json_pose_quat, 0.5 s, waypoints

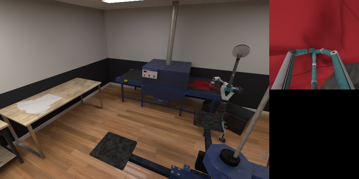R 740 233 851, 29 19 -94, 86 -48 17, 2, tips 0 -2 197, -4 5 195, -11 7 195. Base. Camera -2844 672 2251, 81 39 -44, 44 -90 0
{"arm": {"position": [0.740, 0.233, 0.851], "rotation": [0.004, -0.842, -0.510, -0.177], "gripper": 0.002, "thumb": [0.000, -0.002, 0.197], "index": [-0.004, 0.005, 0.195], "middle": [-0.011, 0.007, 0.195]}, "base": [0.000, 0.000, 0.000]}

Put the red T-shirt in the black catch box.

{"arm": {"position": [0.741, 0.232, 0.898], "rotation": [0.003, -0.845, -0.504, -0.177], "gripper": 0.015, "thumb": [0.000, 0.015, 0.190], "index": [-0.020, -0.012, 0.186], "middle": [0.002, -0.001, 0.190]}}
